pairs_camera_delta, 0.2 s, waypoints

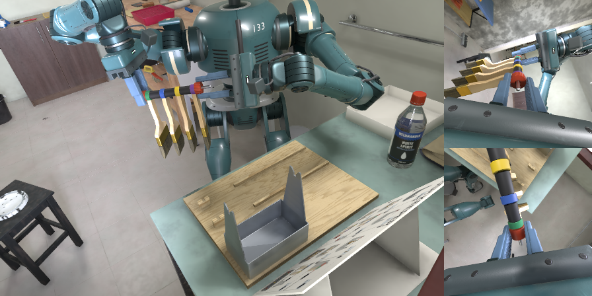R -187 -120 720, 25 79 55, -17 60 -78, 23. L -43 -135 678, -96 8 27, -12 -99 -12, 26. Base. Camera 1433, -13 -79 -61

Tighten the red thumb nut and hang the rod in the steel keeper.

R: position x=+0 y=+0 z=+0 rotation rx=+0.1 ry=+0.1 rz=-0.2 grip=-23 | L: position x=+1 y=+0 z=+0 rotation rx=+0.2 ry=+0.0 rz=+0.2 grip=+15 | base forward=+0 left=+0 turn_left=+0.0
